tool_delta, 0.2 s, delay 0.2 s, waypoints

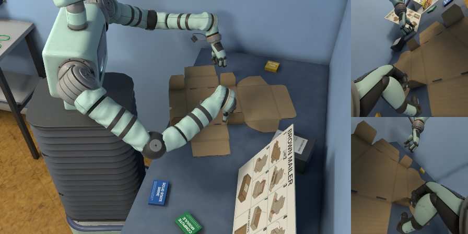R 157 1089 1099, 1 100 0, 47 -1 88, 7, tips 13 13 91, 17 28 64, 5 37 62. L 143 1089 1400, 1 100 0, -54 0 84, 7, tips 13 -13 90, 16 -28 64, 5 -37 62. Base. Camera 1173, -3 70 71, 100 4 0

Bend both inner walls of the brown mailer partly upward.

R556373515501501491501t500500500i500500500m500500498 L558625515499501509501t500500500i500500500m500500500 B500500500
